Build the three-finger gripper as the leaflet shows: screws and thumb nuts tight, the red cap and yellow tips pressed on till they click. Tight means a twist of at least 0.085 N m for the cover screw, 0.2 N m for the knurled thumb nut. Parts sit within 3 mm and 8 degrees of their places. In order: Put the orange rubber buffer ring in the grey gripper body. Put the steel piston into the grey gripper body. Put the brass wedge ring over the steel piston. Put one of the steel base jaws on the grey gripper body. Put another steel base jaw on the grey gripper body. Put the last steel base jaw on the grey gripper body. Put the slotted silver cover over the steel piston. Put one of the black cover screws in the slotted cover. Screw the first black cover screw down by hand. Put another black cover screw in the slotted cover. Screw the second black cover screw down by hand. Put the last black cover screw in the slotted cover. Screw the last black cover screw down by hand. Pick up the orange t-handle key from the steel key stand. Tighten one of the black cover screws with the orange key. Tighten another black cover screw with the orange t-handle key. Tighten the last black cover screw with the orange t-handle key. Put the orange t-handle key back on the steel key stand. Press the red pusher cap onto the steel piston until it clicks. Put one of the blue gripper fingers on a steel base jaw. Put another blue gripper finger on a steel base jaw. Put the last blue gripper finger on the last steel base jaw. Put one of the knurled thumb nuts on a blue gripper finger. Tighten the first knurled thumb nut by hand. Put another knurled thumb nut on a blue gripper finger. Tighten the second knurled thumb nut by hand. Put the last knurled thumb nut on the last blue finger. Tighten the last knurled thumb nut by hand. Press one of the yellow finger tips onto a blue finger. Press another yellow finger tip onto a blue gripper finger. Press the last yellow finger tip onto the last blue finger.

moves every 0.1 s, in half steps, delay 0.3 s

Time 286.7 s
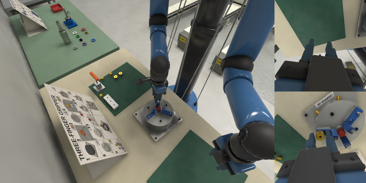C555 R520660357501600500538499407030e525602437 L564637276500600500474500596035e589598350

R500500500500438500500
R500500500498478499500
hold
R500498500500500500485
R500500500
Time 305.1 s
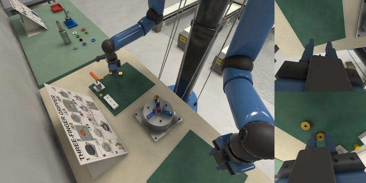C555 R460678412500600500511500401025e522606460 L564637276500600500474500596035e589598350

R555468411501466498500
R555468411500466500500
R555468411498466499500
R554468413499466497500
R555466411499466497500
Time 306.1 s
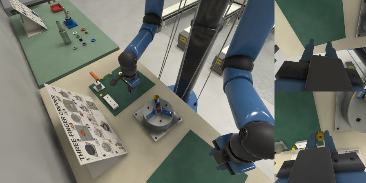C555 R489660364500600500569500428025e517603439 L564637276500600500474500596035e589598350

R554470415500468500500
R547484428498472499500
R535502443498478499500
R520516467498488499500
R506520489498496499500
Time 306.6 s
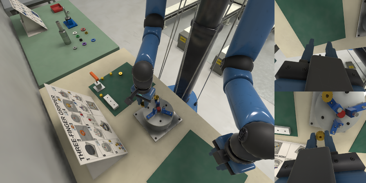C555 R505651338500600500590501456025e519592415 L564637276500600500474500596035e589598350

R499516502
R499508502
R499504502500500500500
R500502500
hold
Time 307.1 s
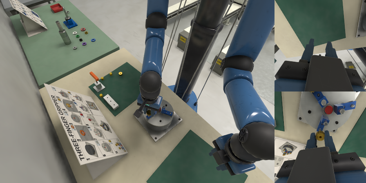C555 R509655332500600500593500463025e520590411 L564637276500600500474500596035e589598350

hold
hold
hold
R499506502
R497514501501500498500
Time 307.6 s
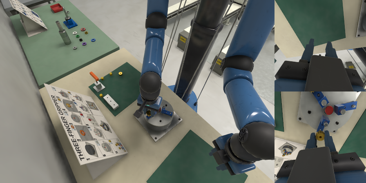C555 R509656332500600500593500464025e520590411 L564637276500600500474500596035e589598350

R498514499
R500510500
R500508500
R501508503
R499508502
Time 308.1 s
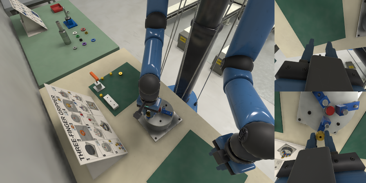C555 R509659332501600500593499464025e519589410 L564637276500600500474500596035e589598350

hold
hold
R498500499500546500500
R498500499502592501500
R498500499502606501500
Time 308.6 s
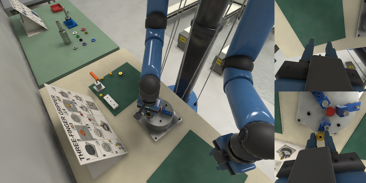C555 R509660332501600500593499464025e519589410 L564637276500600500474500596035e589598350

R498500499499608502500
R498500499499608502500
R498498499500608500500
R498498499500608500500
R498498499502608501500
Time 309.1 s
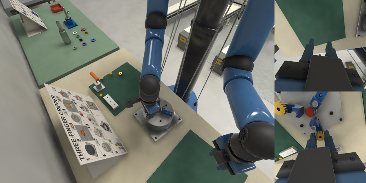C555 R509660332501600500533499405025e519589410 L564637276500600500474500596035e589598350

R498498499502608501500
R500498500500608500500
R500498500500608500500
R498498499500608500500
R498498499500608500500
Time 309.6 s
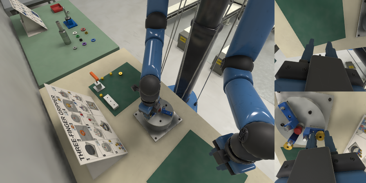C555 R509660332501600500435500424025e519589410 L564637276500600500474500596035e589598350

R498498499500608500500
R498498499500608500500
R498498499500608500500
R498498499500608500500
R498498499500608500500
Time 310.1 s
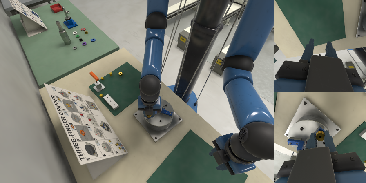C555 R509660332500600500401500517025e519589410 L564637276500600500474500596035e589598350

R498498499500610500500
R498498499499610502500
R498498499499608502500
R498498499500608500500
R498498499500608500500
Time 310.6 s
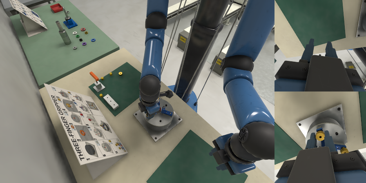C555 R509660332500600500475500597025e519589410 L564637276500600500474500596035e589598350

R500498500500608500500
R500498500500608500500
R498498499500608500500
R498498499500608500500
R498498499499600502500
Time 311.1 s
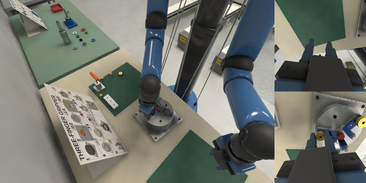C555 R509660332500600501563499578025e519589410 L564637276500600500474500596035e589598350

R498498499499562502500
R498498499499522502500
hold
hold
R498498499500498500514
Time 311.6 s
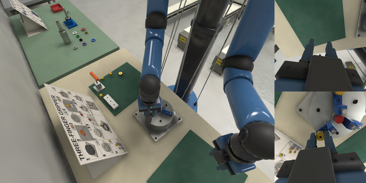C555 R509660332501600500600499509025e519589410 L564637276500600500474500596035e589598350

R498498499500498500505
hold
R498498499499500502500
hold
R501500503
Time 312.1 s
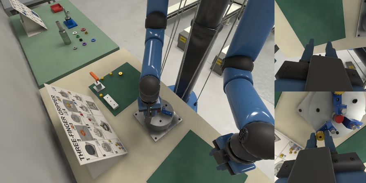C555 R509660332501600501600499509025e519589410 L564637276500600500474500596035e589598350

R501500503500492500500
R502500501500454500500
R500500500500412500500
R500500500500394500500
R500500500500392500500
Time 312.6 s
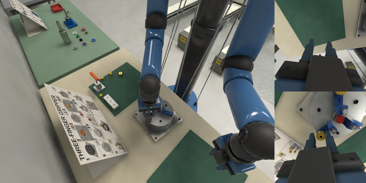C555 R509660332500600500597500524030e519589410 L564637276500600500474500596035e589598350

R500498500500392500500
R499498502500392500500
R501500503500392500500
R502500501498392499500
R500500500498392499500
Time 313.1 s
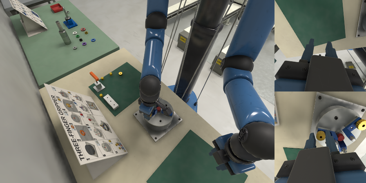C555 R509660332500600501539500592030e519589410 L564637276500600500474500596035e589598350

R498500499500392500500
R500498500500390500500
R500498500500392500500
R500500500500392500500
R500500500500392500500
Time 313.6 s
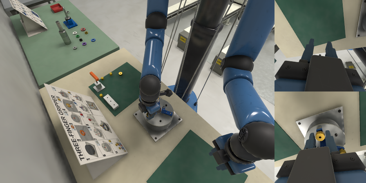C555 R509660332500600500440500580030e520589410 L564637276500600500474500596035e589598350

R500498500500392500500
R500498500500392500500
R500500500500392500500
R499500502500392500500
R500500500498392499500
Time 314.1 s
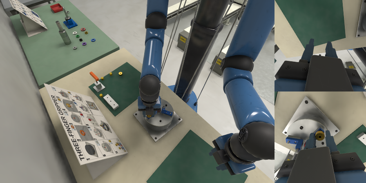C555 R509660332500600500402500479030e519589410 L564637276500600500474500596035e589598350

R502500501498392499500
R501498503499392502500
R500498500499390502500
R500500500500390500500
R500500500500392500500
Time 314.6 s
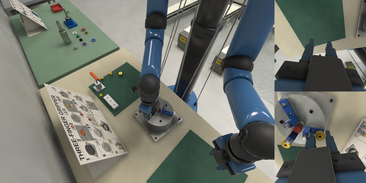C555 R509660332501600500469500405030e519589410 L564637276500600500474500596035e589598350

R500500500498392499500
R500500500498392499500
R499500502500392500500
R499498502500400500485
R502498501500438500500
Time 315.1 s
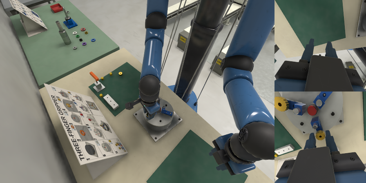C555 R509660332501600500559499419030e519589410 L564637276500600500474500596035e589598350

R501502503500486500500
R501502503500542500500
R501502503500588500500
R501502503500606500500
R501502503500610500500
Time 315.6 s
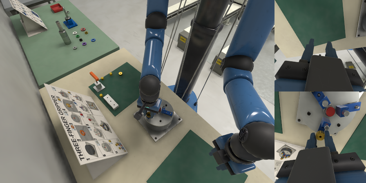C555 R509660332501600500591500459025e519589410 L564637276500600500474500596035e589598350

R499502502502610501500
R499502502502610501500
R499502502500610500500
R499502502500610500500
R500502500500608500500
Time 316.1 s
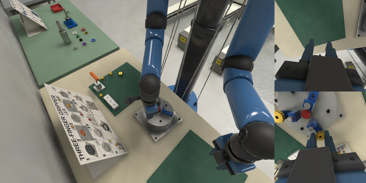C555 R509660332501600500515500401025e519589410 L564637276500600500474500596035e589598350

R500502500502608501500
R500500500500610500500
R499500502500610500500
R499500502500608500500
R499500502500608500500
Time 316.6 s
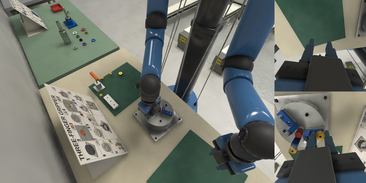C555 R509660332500600500422500438025e519589410 L564637276500600500474500596035e589598350

R499500502500608500500
R499500502502608501500
R499500502502608501500
R499500502502608501500
R499500502502610501500
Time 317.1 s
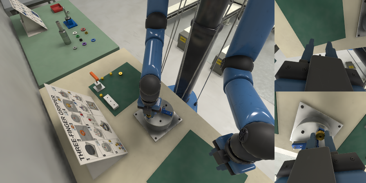C555 R509660332500600499407501536025e520590411 L564637276500600500474500596035e589598350

R499500502502608501500
R499500502500608500500
R499500502500610500500
R499500502502608501500
R499500502502608501500
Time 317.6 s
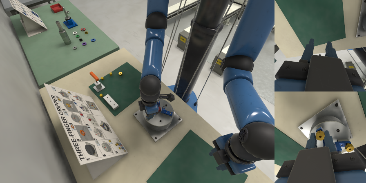C555 R509660332500600500484500599025e520589410 L564637276500600500474500596035e589598350

R499500502502608501500
R499500502503608499500
R499500504501608498500
R499500504500602500500
R501500503502562501500
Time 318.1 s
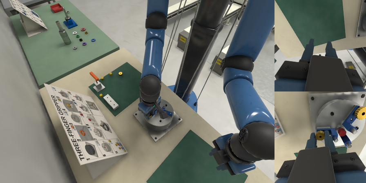C555 R509660332500600500584500555025e519589410 L564637276500600500474500596035e589598350

R499500502502522501500
hold
hold
R499500502500498500514
R499500502500498500505
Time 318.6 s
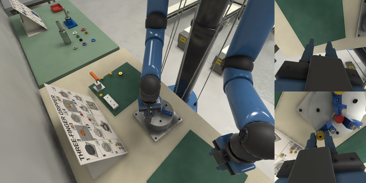C555 R509660332500600500600500509025e519589410 L564637276500600500474500596035e589598350

hold
hold
hold
hold
R501498498500494500500
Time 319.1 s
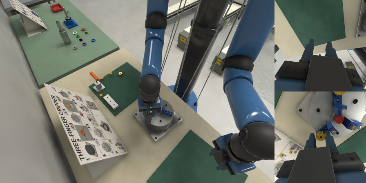C555 R509660332501600500600499509036e519589410 L564637276500600500474500596035e589598350

R501498498500454500500
R502498501500412500500
R502500501500394500500
R500500500500392500500
R500498500500392500500
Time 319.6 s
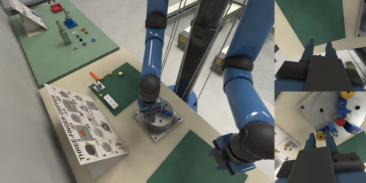C555 R509660332500600500594499533030e519589410 L564637276500600500474500596035e589598350

R499500502500392500500
R499500502498392499500
R500500500498392499500
R500500500500392500500
R500500500500392500500
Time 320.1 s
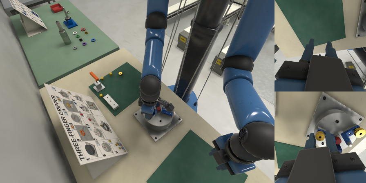C555 R509660332500600501519500598030e520589410 L564637276500600500474500596035e589598350

R500498500500392500500
R500498500500392500500
R500500500500392500500
R500500500500392500500
R500498500500392500500
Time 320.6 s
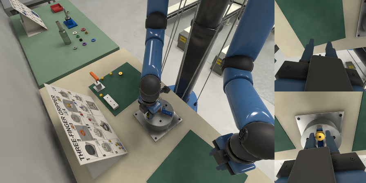C555 R509660332500600500425500566030e520589410 L564637276500600500474500596035e589598350

R500498500500392500500
R500500500498392499500
R500500500498390499500
R501500503499390502500
R501500503499392502500
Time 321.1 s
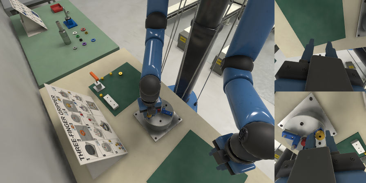C555 R509660332500600500405500469030e519589410 L564637276500600500474500596035e589598350

R500500500500392500500
R500498500500392500500
R500498500500392500500
R500500500500392500500
R500500500500392500500
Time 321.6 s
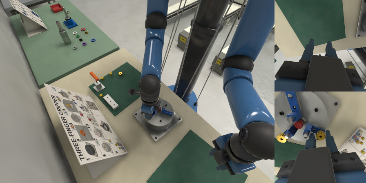C555 R509660332501600500480500402030e519589411 L564637276500600500474500596035e589598350

R500500500498392499500
R500498500498392499500
R499498502500398500500
R499500502500438500500
R500500500500480500500
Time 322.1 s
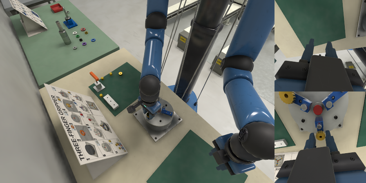C555 R509660332501600500574499433030e519589410 L564637276500600500474500596035e589598350

hold
R502500501500500500485
hold
R500500500
hold
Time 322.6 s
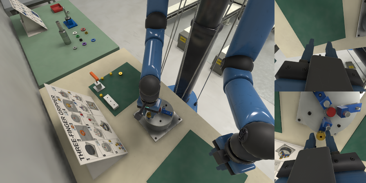C555 R509660332501600501594500466030e519589410 L564637276500600500474500596035e589598350

hold
hold
R499500502500508500500
R499500502500546500500
R500500500500588500500
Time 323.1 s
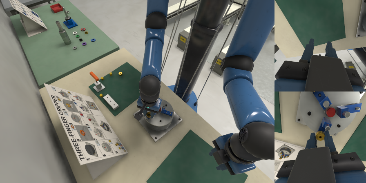C555 R509660332501600501594500466025e519589410 L564637276500600500474500596035e589598350

R500500500500604500500
R500500500500608500500
R499500502500608500500
R499500502502608501500
R499500502502608501500
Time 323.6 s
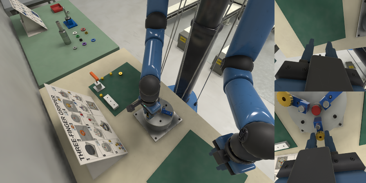C555 R509660332501600500553499415025e519589410 L564637276500600500474500596035e589598350

R499500502502608501500
R499500502502608501500
R499500502502610501500
R499500502502610501500
R499500502502608501500
